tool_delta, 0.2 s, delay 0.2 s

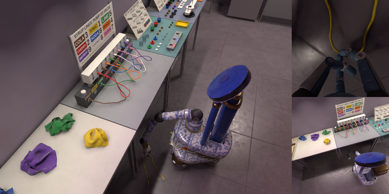R -1 2128 1097, 20 98 -6, -94 21 28, 13, tips 0 28 102, 8 2 144, -7 2 143. Base. Camera 2169, -1 74 67, 100 1 0

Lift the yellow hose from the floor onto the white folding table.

R557460487500500500487t500500498i493499496m507499496 B500500500
